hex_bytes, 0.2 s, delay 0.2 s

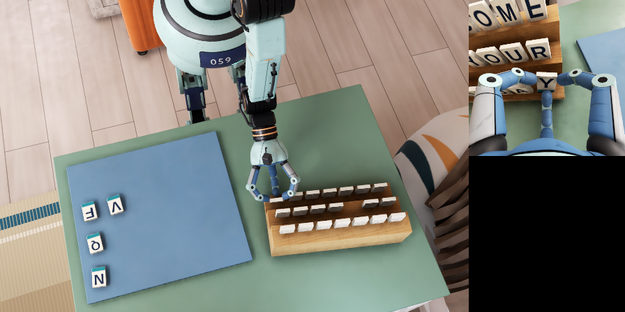R 101 1244 441, 18 53 -83, -80 57 18, 29, tips 0 -26 133, 22 13 133, -15 8 130. Base. Camera 1291, 0 91 41, 100 0 0

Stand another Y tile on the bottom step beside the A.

7F98037F8800800800E6A800800800800800800800800800800800800
